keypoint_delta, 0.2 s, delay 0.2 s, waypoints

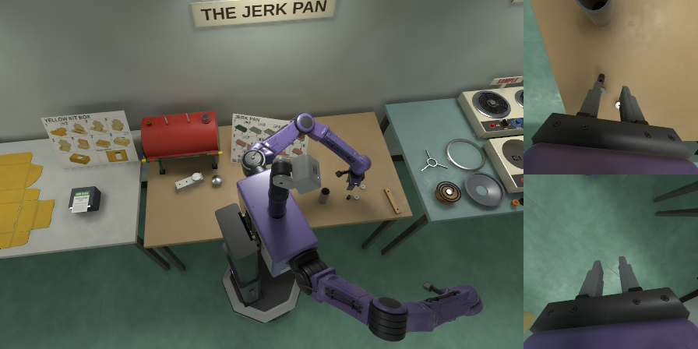R 637 1268 138, 0 100 0, 45 0 89, 30. L 455 1471 753, -1 100 0, 7 0 100, 35. Base. Camera 1591, 0 88 48, 100 0 0

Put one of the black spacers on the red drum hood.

R500500500500500500500500500 L509535488507500499498500500 B500500500
